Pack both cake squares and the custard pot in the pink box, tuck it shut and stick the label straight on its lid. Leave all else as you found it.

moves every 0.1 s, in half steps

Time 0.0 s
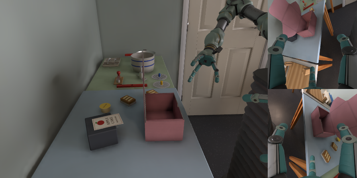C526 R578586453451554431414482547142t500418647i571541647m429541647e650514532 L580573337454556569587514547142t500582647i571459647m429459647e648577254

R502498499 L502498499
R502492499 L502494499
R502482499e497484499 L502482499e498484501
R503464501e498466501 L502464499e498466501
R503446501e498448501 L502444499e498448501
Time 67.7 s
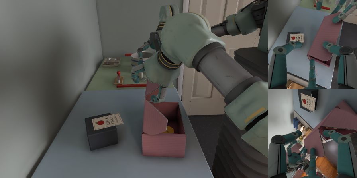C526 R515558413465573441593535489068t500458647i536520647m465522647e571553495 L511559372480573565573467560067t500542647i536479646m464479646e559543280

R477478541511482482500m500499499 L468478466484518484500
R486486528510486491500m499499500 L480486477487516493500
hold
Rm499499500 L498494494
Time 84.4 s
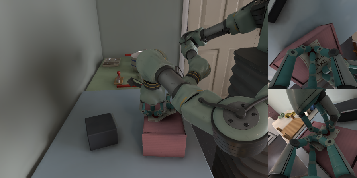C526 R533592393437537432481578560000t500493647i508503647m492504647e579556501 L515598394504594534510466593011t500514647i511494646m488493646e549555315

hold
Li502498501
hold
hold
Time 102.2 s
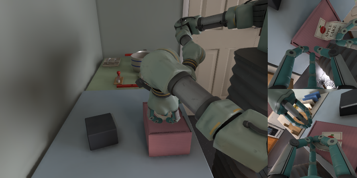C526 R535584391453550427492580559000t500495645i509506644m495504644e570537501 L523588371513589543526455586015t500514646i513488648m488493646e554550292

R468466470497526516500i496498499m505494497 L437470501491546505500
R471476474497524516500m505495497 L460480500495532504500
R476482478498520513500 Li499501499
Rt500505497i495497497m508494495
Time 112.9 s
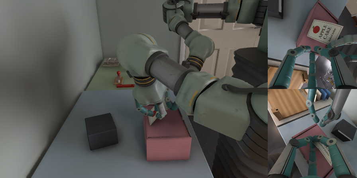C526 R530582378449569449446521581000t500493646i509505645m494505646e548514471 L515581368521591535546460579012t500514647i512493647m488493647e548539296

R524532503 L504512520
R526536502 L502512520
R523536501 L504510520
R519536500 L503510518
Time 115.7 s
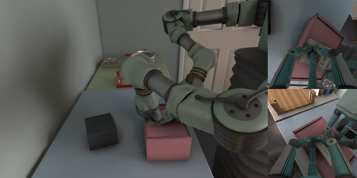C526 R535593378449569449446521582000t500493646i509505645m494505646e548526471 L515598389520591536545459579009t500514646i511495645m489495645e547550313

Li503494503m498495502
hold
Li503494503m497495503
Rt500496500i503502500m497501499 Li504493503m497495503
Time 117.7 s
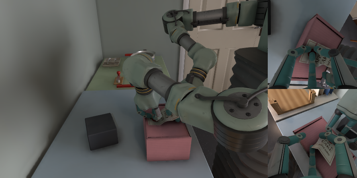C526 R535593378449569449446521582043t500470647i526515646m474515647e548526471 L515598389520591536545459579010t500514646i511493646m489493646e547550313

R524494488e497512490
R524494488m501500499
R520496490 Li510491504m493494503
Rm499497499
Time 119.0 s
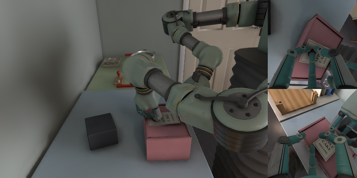C526 R539591377449569449446520582044t500470647i526515646m474515646e548526469 L515598389520591536545459579011t500514646i512493646m488493646e547550313

R515458569513506494500
R507464594518508492500
R499468609520510490500 L501506497i511491505m492494503
R489474619522512489500 L501494497
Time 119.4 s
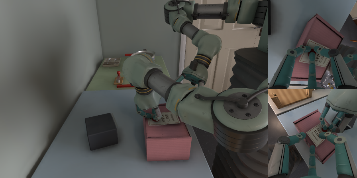C526 R541585392450575457450515585044t500470647i526515646m474515646e550515476 L515598389520591536545459579012t500514646i512493646m488493647e547550313

R477478620519516488500e554426590 L510482497
R468482619517518488500 L541478498i511492505m493495503
R462484619515518487500 L571484499m496498502e516520470
R458486618515520487500 L573502498i503497502m504504499e519530473
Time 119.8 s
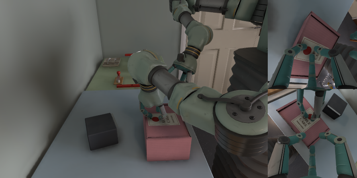C526 R535583410452582469458510590044t500470647i526515646m474515646e559505490 L520596389520591535545460580026t500514647i522485651m480488650e547550311

R458484618513520488500 L552520498i494505497m507505497e519536486
R455484617513520488500 L527524498i490507496
R456486612511518488500 L512518498i490507495
R465490582510514491500 L506498498i493503497m502501499
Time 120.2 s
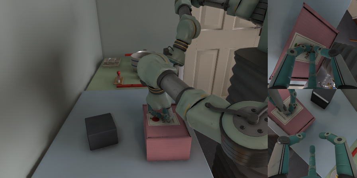C526 R529581429455587479468507595044t500470647i526515646m474515646e569497500 L525598389519591536545460580012t500514647i513494646m488493646e550554309

L510480497i495500498
L537476499i498500499
L566480498i501499501
L566504498
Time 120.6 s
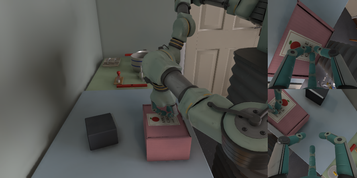C526 R527581433456588481471506595044t500470647i526515646m474515646e572495502 L528596389520591535545460580010t500514646i510494645m488493646e550554307

L547522498
R504498499 L522526497
R502498499 L508516498
L503492497
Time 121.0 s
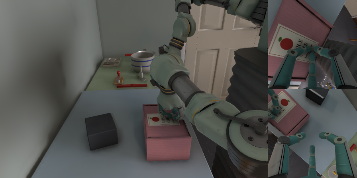C526 R527581433456588482471505596044t500470647i526515646m474515646e572495502 L534599389519591535545460580011t500514646i511494646m488493646e552557305

L500470494
L494448481
L482432464
L469428441e492454463
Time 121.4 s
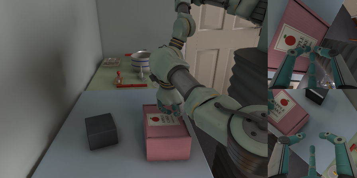C526 R527581433456588482471505596044t500470647i526515646m474515646e572495502 L533592386520592535545460580011t500514646i512493647m488493646e551553304

L458432425
L454446422
L461462430
L474476451
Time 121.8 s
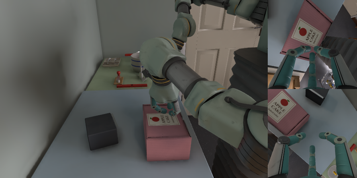C526 R527581433456588482471505596044t500470647i526515646m474515646e572495502 L526584375520591535545459580011t500514646i512493647m488493646e550546297

hold
hold
hold
hold
Rt500495499i504502500m497502500 L504496486493498517500t500505500i504498500m496498500
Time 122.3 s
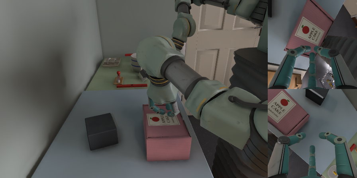C526 R527581433456588482471505596044t500470647i526515646m474515646e572495502 L525583373520591535545459580011t500514646i512493647m488493646e551545295

Rt500487500i511506501m489506501 L506494471483494533500t500513500i511493500m489494500
Ri511506500m489506500 L507492450473492553500t500521500i518489500m482490500
Rm492505500 L507490429465488563500t500525500i522487500m478487500
L503490405464486564500t500518500e524460436
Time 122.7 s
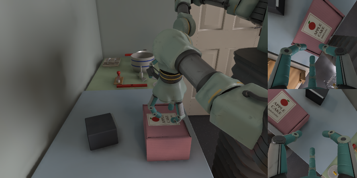C526 R527581433456588482471505596067t500458647i536521647m464520647e572495502 L525583367499597525549479585047t500533647i527484647m473484646e552541289

L498490387466484557500
L496490386474486544500
L493492399480488529500i502499500m498499500
L497492430487492519500
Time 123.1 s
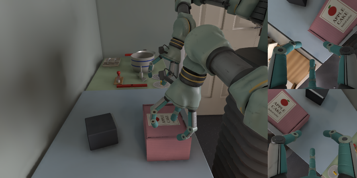C526 R527581433456588482471505596069t500458647i537521646m463521647e572495502 L523582350471595508544505590069t500543647i537479647m463478646e558536278

hold
L502496485497498503500
hold
hold
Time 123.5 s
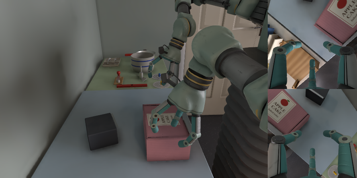C526 R527581433456588482471505596069t500458647i537521646m463521647e572495502 L523581345468594505542510590070t500543647i537478647m463478646e559534275

hold
hold
hold
hold
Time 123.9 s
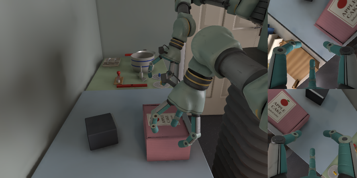C526 R527581433456588482471505596069t500458647i537521646m463521647e572495502 L523581345468595505542510590070t500543647i537478647m463478646e559534275

hold
hold
hold
hold
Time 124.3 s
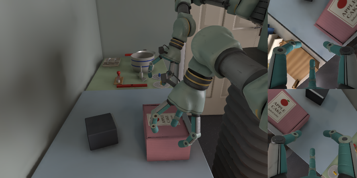C526 R527581433456588482471505596069t500458647i537521646m463521647e572495502 L523581345468595505542510590070t500543647i537478647m463478646e559534275

done
